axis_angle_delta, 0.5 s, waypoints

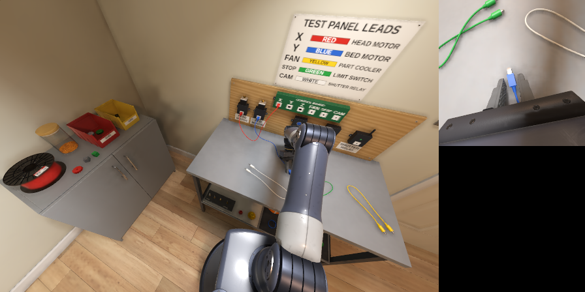R 548 -109 816, -54 -21 -82, -36 93 0, 26. Base. Camera 18 173 1537, 64 16 -75, 25 -97 0

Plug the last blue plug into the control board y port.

position: 0.0 0.0 0.0; rotation: 0.60 0.80 0.01 0.7; gripper: 0.0
base: 0.0 0.0 0.0
